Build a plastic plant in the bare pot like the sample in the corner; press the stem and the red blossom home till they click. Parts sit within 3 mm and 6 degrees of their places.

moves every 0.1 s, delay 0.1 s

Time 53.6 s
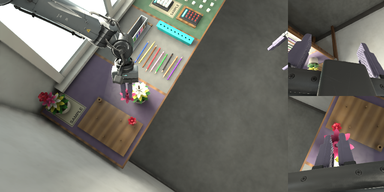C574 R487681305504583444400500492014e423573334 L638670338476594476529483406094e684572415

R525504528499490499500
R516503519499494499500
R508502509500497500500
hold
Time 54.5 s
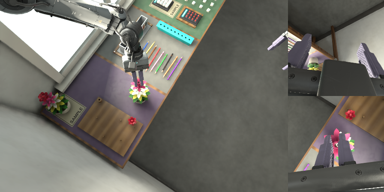C574 R495682314511582444402501481014e424580337 L638670338476594476529483406094e684572415

R500501500498500491500
R500501500497500488500
R500501500496499486500
R500502500496499485500
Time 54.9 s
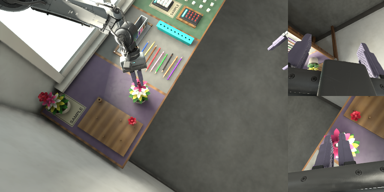C574 R495682314524577441403515481014e423579338 L638670338476594476529483406094e684572415

R501501499496500486500
R501501500496500487500
R500501501497500490500
R499501500498500494500
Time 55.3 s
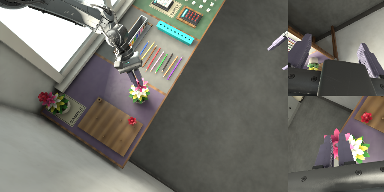C574 R495683314539567437408534479014e423580340 L638670338476594476529483406094e684572415

R500506500499500497500
R501511500
R500516500
R499522502
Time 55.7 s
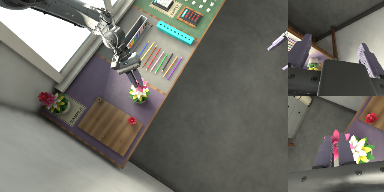C574 R495685313542563435410538478014e424583341 L638670338476594475529483406094e684571415

R499525503502500502500
R498528506503500503522
R497527509
R501501503500500500500
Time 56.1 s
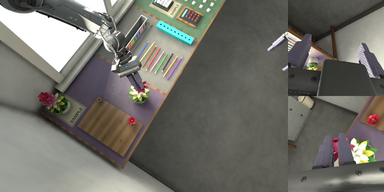C574 R496687311544560433411540478014e425586342 L638670337476594475529483406094e684571415

hold
R502502499500500501500
R500502501501500502487
hold
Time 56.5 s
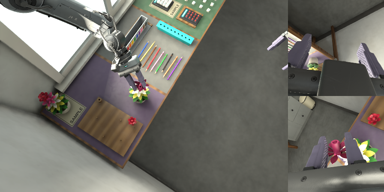C574 R496687312544560433411541478036e425586342 L638670338476594475529483406094e684572415

hold
hold
hold
hold
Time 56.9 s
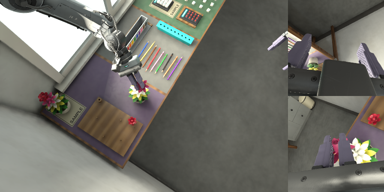C574 R496687312544560433411540478015e425585342 L639670338476594475529483406094e684571415

hold
R499502501500500501496
hold
hold
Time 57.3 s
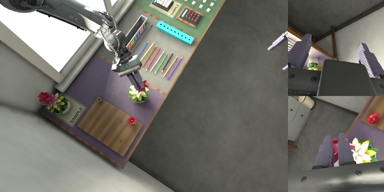C574 R496687312544560433411540478014e425586342 L638670338476594476529483406094e684572415

R499502501501500500500
hold
hold
R499502501500500501497
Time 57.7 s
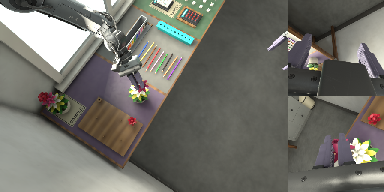C574 R496687312544560433411541478014e425585342 L638670338476594476529483406094e684572415

R499499501500500501497
R499495501501500501497
R499488500500500500497
R500481499500500500497
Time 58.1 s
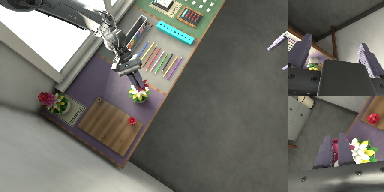C574 R496685312544561433411540478013e424583342 L638670338476594476529483406094e684572415

R500484501496497501497
R499493501490493501497
R499500503487492502497
R499501503486492502497
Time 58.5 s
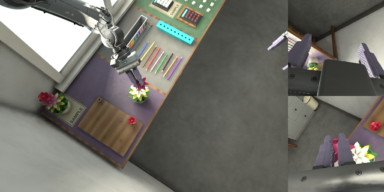C574 R496680313548553430412535466013e424584343 L638670338476594476529483406094e684572415

R500501502485491502506
R500500502486491502500
R499500502486491502500
R499501502486492502500
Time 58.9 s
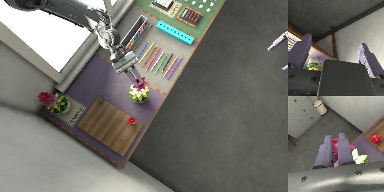C574 R496681313556539427417522448013e426589346 L638670338476594476529483406094e684571415

R500501502486492502500e505512511
R500501502486491502500e504511514
R499502502486491502500
R499503502487492503500e504511514
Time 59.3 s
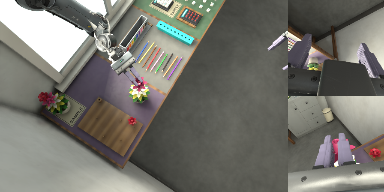C574 R495681314565525428425507434013e428595351 L638670338476594476529483406094e684571415

R500502502491495502500
hold
R500500499499499500500
hold
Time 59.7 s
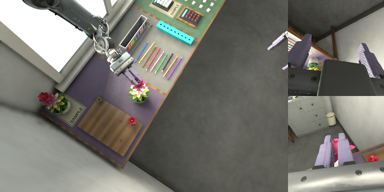C574 R495682315568520430428499430013e429597354 L638670338476594476529483406094e684571415

R500500500
R500502500500500499500
R499504500498500497500e504509511
R499507501e506511515
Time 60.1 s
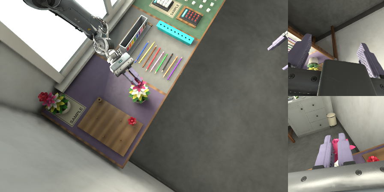C574 R495682315569518430429500430013e430599356 L638670338476594476529483406094e684571415

R499510502499501499500e506509512
R500510499e506509509
R501510500500500500500e505507508
R500506500e503504505
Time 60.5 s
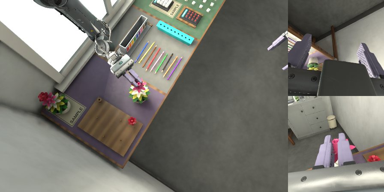C574 R495687315569516429428500430013e432603361 L638670338476594476529483406094e684571415

hold
hold
hold
R499501501
R499499501
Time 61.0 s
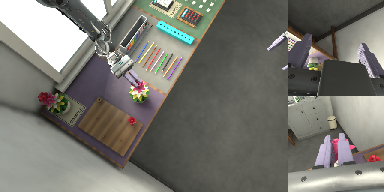C574 R495687315569516429428500430013e433603361 L638670338476594476529483406094e684571415

R499501501
R500505500
R501505500
R500504500
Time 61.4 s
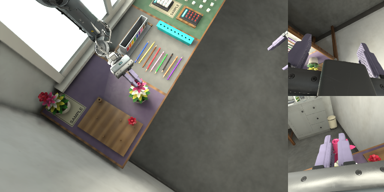C574 R495688315569517429428500430013e433603362 L639670338476594476529483406094e684571415

hold
hold
R500506500
R500513500
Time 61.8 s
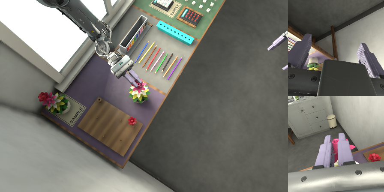C574 R495689315569517429428500430013e434604362 L638670338476594476529483406094e684571415

R500515500
R500513500500500500523
R500507500
R500502500
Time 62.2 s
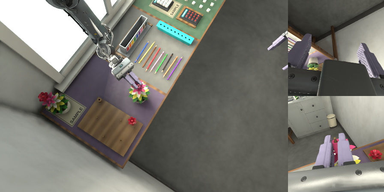C574 R495694315569516429428500430013e438609365 L638670338476594476529483406094e684571415

hold
hold
hold
hold
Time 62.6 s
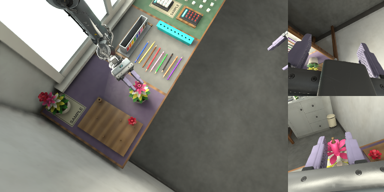C574 R495694315569516429428500430036e438608365 L638670338476594476529483406094e684571415

hold
hold
R501492501
R501484500501500501514
R499484498503499504500
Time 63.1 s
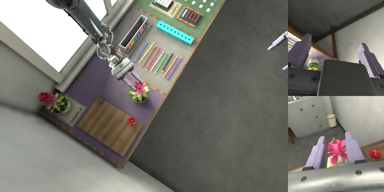C574 R495692316569517429428500430036e435605363 L639670338476594476529483406094e684571415

R500490498505498506500
R501495499508498509500
R502498500511498512500
R500498499512497514500
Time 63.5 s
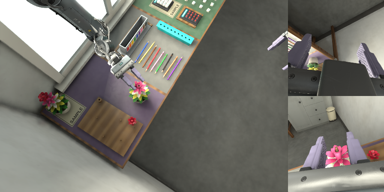C574 R495688315567532433430499429050e426593353 L638670338476594476529483406094e684571415

R500497500512496514500
R501496500512497513500
R501497501513497513500
R500496500513497514500
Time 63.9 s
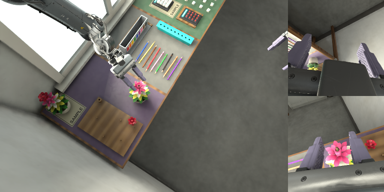C574 R496687315561557445433499425050e421578343 L638670338476594476529483406094e684571415

R500496500512497514500
R500496501512497513500
R500496501511497512500
R499496499509498510500
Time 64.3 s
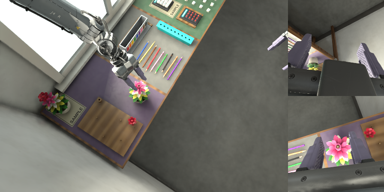C574 R496685315549577460437499422050e420567336 L638670338476594476529483406094e684571415

R500497500506498507500
R500499501503499503500
hold
hold
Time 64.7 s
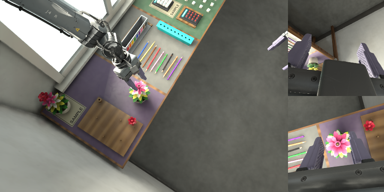C574 R495684315543584467439500421050e420564335 L638670338476594476529483406094e684571415

hold
R498500490500497500512
R495501479500494500500
R491502467500492500500
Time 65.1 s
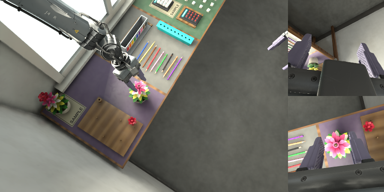C574 R494684311544584469442500418050e420563334 L638670338476594476529483406094e684571415

R489504459500490500500
R489511457500488500500
R490519459500488500500
R492530467500491500500
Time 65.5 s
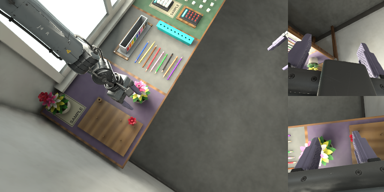C574 R489689292549584476457500410062e422566331 L638670338476594476529483406094e684571415

R493539474500494500500
R495544480500495500500
R495546484500495500500
R496547489500496500500
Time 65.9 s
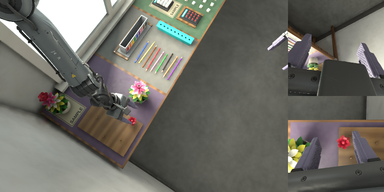C574 R487708283552584481465500406062e431584330 L638670338476594476529483406094e684571415

R497545492
R498535496
R499523499
R498512500
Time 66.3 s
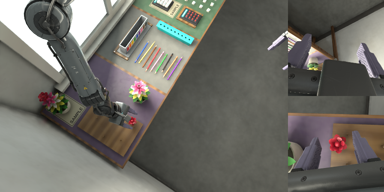C574 R487724281552583482467501406062e442598330 L638670338476594476529483406094e684571415

hold
hold
hold
R501506501500500500492
R502512501
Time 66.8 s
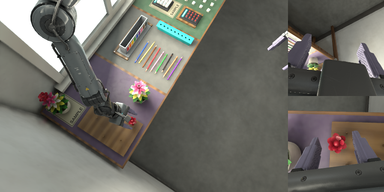C574 R486725281552584482467500406062e444599330 L638670338476594476529483406094e684571415

R502515500
R501515499
R500514500
R500512501
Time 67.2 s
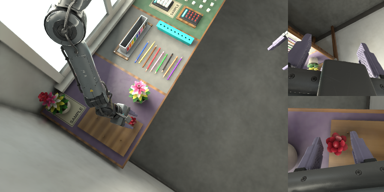C574 R487732281552584482467500406054e451605330 L638670338476594476529483406094e684571415

R500506500
hold
R499500499
R500500500500500501480
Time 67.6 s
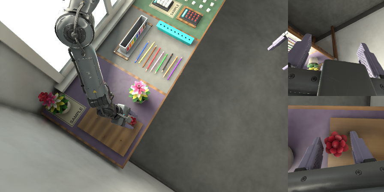C574 R487734281552584482467500406054e453607330 L638670338476594476529483406094e684571415

hold
R500500500
hold
hold
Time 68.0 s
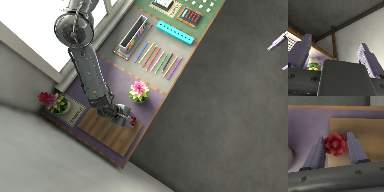C574 R487734281551584482467500406039e453606330 L638670338476594476529483406094e684571415

hold
hold
hold
R500490500
R500479500
